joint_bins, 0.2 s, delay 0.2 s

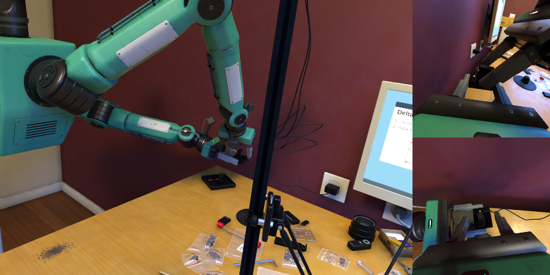R joints -32 138 -10 113 -17 0 -38, 584 -452 112, 56 15 -81, 25 -97 0, 60. L joints 58 -20 -78 51 -84 11 -45, 588 -444 82, 24 -95 -18, -97 -24 0, 52. Torso joints 511. Camera -332 -1020 509, 74 59 -31, 64 -76 9

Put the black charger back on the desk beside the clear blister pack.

120 135 136 115 83 159 179 139 128 128 128 128 128 128 127 97 129
